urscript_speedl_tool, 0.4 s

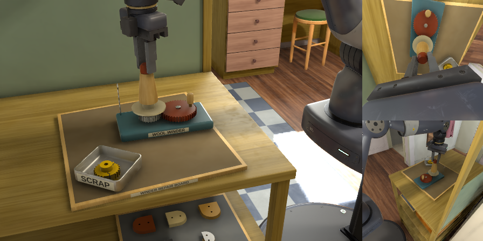R -85 328 820, 1 100 0, 64 0 -77, 27. Base. Camera 499, -1 50 87, 100 2 0

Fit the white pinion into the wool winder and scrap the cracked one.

speedl(in_tool([0.000, 0.000, 0.001, 0.01, 0.01, 2.09]), a=5)
rq_move(255)
set_base([0.000, 0.000, 0.000])
